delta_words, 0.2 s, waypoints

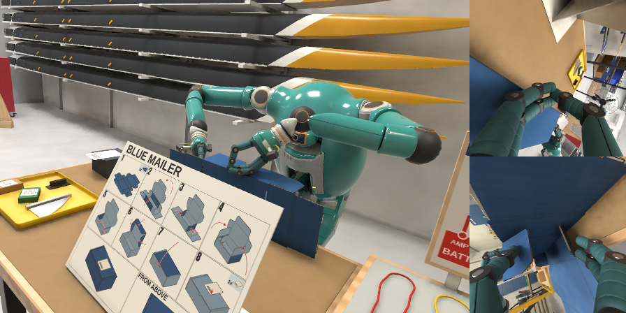R -83 371 1011, 15 42 -89, -5 91 42, 88, tips 0 -54 145, 12 52 146, -12 52 146. L 26 293 833, -74 67 -2, -67 -73 -12, 0, tips 0 12 143, 12 4 143, -12 6 141. Base. Camera 465, 3 29 96, 99 -10 0

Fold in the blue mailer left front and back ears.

R right 18 down 9 near 22 tipnear 8 tipright 1 open 7t500497500i500504500m500504500 L left 1 down 20 away 2 tipaway 1 open 1t500500500i500490504m500486505 B500500500
